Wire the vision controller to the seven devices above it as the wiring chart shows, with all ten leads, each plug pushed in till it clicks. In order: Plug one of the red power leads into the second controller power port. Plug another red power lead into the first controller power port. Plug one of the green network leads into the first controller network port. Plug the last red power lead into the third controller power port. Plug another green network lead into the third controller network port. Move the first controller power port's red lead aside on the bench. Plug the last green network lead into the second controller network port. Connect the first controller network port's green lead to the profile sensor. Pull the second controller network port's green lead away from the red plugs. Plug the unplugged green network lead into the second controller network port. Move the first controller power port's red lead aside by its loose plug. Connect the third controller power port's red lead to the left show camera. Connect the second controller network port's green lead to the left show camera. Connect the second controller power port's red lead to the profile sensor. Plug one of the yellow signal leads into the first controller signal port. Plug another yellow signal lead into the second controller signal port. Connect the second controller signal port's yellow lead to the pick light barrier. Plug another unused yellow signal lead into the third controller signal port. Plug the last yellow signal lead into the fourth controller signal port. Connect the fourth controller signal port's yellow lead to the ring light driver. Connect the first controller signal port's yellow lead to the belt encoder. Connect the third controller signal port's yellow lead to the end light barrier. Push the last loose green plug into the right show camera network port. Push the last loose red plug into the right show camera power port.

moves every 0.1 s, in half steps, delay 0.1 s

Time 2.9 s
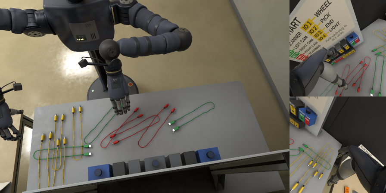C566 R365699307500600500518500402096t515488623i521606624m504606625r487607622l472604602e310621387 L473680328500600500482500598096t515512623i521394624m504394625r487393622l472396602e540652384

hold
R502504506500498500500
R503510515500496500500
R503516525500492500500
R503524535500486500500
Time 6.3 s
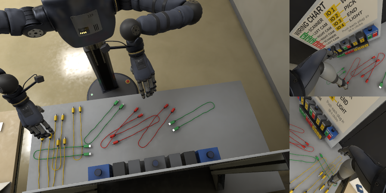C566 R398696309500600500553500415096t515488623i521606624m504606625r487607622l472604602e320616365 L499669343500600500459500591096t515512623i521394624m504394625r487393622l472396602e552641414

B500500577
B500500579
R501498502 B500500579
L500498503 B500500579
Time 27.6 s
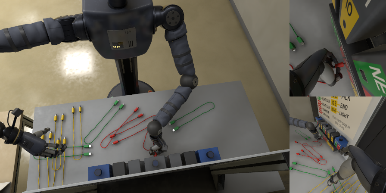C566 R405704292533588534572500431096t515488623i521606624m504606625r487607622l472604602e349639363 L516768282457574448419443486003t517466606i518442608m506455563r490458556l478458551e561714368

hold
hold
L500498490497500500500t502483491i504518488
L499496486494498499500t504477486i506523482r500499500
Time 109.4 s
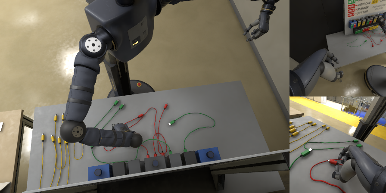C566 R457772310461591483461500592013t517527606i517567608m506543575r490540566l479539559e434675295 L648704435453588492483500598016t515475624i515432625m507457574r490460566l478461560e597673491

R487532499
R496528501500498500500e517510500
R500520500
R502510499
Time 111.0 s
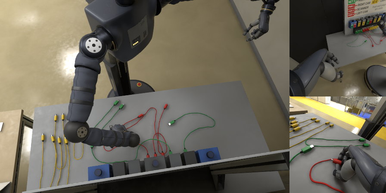C566 R455778310462591482458500591006t517533606i518565606m506543575r490540566l479539559e436678295 L648704435453588492483500598016t515475624i515432625m507457574r490460566l478461560e597672491

Rt500499500i500500501
Rt501502498i501496499m500500498r500500498l500500499
Rt501506496i501492498m500500497r500500497l500500497
Rt501510495i501489496m500500497l501500497
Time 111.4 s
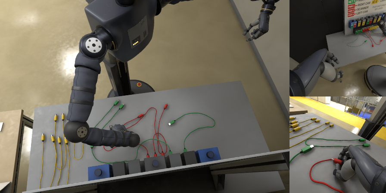C566 R455778310462591482458500591003t518535605i518564606m506543573r490540565l479539558e436678295 L648704435453588492483500598016t515475624i515432625m507457574r490460566l478461560e597672491

Ri501491497m500500497r500500497
R502500499t501509496m500500497r500500497l501501498
R502494499i501491497m500500497l500501498
R500486500t501509495m500500497r500500497l500500498
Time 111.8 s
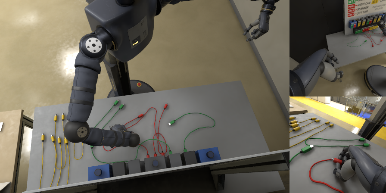C566 R455778310462591482458500591001t518537605i518562606m506543569r490540561l479540555e436678295 L648704435453588492483500598016t515475624i515432625m507457574r490460566l478461560e597672491

R500474500i502490496m500500497l500500498
R500464500t501510495m500500497r500501497l500501498
R498456501
R498454501m500501497r500501498l500501498
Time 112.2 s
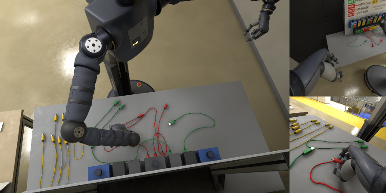C566 R455772310462591482458500591001t518537605i518562606m506543566r490541558l478541552e432674294 L648704435453588492483500598016t515475624i515432625m507457574r490460566l478461560e597672491

R500470500
R500490500
Rm500501499r500501499l500501500
hold
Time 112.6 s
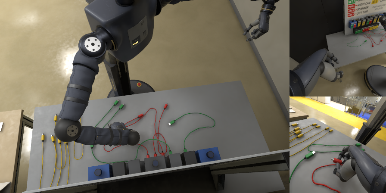C566 R455767310462591482458500591001t518537605i519562607m506544563r490541557l478541551e430672294 L648704435453588492483500598016t515475624i515432625m507457574r490460566l478461560e597672491

R497498500
R486488501
R471478501500502500500
R450464502500506500500
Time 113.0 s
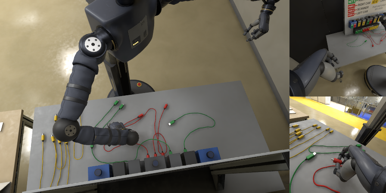C566 R452764310462591482458500591001t518537605i519562607m506545562r490542556l478542551e426670295 L648704435453588492483500598016t515475624i515432625m507457574r490460566l478461560e597672491

R431452504500510500500
R418446506500514500500
R410448509500518500500
R403456514501518502500
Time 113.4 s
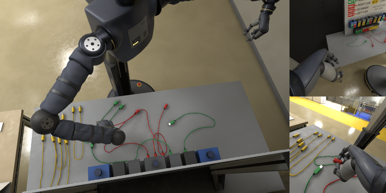C566 R434753312461591486468500595001t518537605i519562607m506545562r490542556l478542551e405661303 L648704435453588492483500598016t515475624i515432625m507457574r490460566l478461560e597672491

R403464519501518502500
R402474525501518502500
R405482532500516503500
R423492554498516501500e441476568
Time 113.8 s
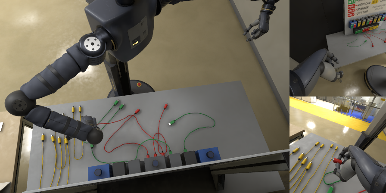C566 R413747317459591492481500598001t518537605i519562607m506545562r490542556l478542551e387654318 L648704435453588492483500598016t515475624i515432625m507457574r490460566l478461560e597672491

R449500577500518500500
R491508589500518500500
R527516592501518502500
R547526587501518502500
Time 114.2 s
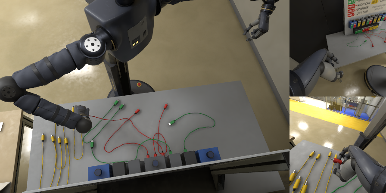C566 R408748334458591496492500600001t518537605i519562607m506545562r490542556l478542551e381651326 L648704435453588492483500598016t515475624i515432625m507457574r490460566l478461560e597673491

R553534580500518500500e544516448
R555550569502518499500e559530432
R551566557502518499500
R540580535502514499500
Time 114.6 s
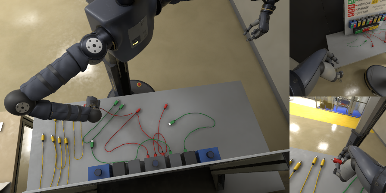C566 R419757351457590502506500600001t518537605i519562607m506545562r490542556l478542551e390655315 L648704435453588492483500598016t515475624i515432625m507457574r490460566l478461560e597672491

R530584518500510497500
R519572506
R508554501
R503536500
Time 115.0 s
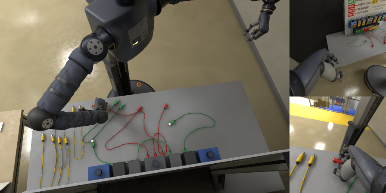C566 R425774354457590505512500599001t518537605i519562607m506545562r490542556l478542551e405667304 L648704435453588492483500598016t515475624i515432625m507457574r490460566l478461560e597672491

R500524500t501508496i501493497r500501500
R500512500t500503499i500497499
Rt500499500i500501500r500499500
R500500500t500498500i500502500r500499500
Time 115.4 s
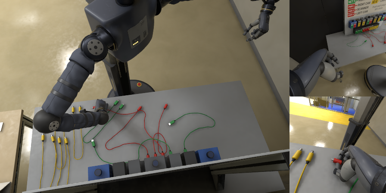C566 R425778354458591505512500599002t517536606i518562607m506545562r490543556l478542551e409671303 L648704435453588492483500598016t515475624i515432625m507457574r490460566l478461560e597672491

Rt500497501i500503500
Rt500496501i500504500
Rt500493500i499504500m500499505r500500503l501498502
Ri499502501m500498507r500499504l500499503
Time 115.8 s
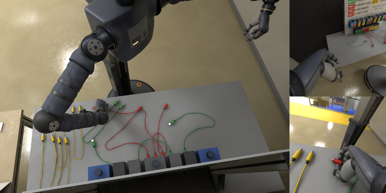C566 R425778354458591505512500599010t517531606i518567607m506545564r490542557l478542552e409671303 L648704435453588492483500598016t515475624i515432625m507457574r490460566l478461560e597672491

Rt500496500m500498507r500499507l500499504
Rt500498500m500500506l500499503
Rm500500505r500500504l501498504
hold
